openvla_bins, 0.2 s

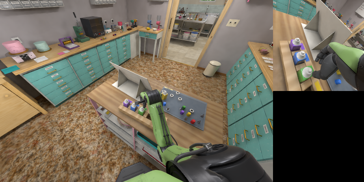R 50 92 665, 0 69 72, -15 -71 68, 32, tips 15 21 125, 24 67 126, 6 68 125, -10 42 57. Base. Head -17 46. Camera 686, 0 -70 -72

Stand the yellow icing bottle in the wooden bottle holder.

146 111 142 127 144 145 97 128 129 128 128 128 128 128 128 128 128 128 131 128 128 128 128 128
